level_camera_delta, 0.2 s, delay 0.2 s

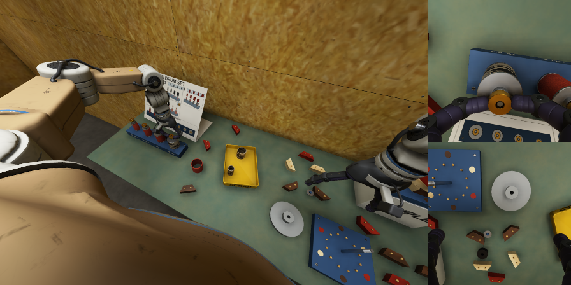R 338 390 130, 0 100 0, -88 0 47, 126, tips 0 -74 146, 0 74 147. L -213 549 467, 0 100 0, -96 0 27, 20, tips 0 19 130, 0 -18 130. Base. Head 28 51. Camera 652, 0 78 62, 100 0 0

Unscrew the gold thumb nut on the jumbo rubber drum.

R500500500 L500500500500397500485t500494497i500511495 B500500500
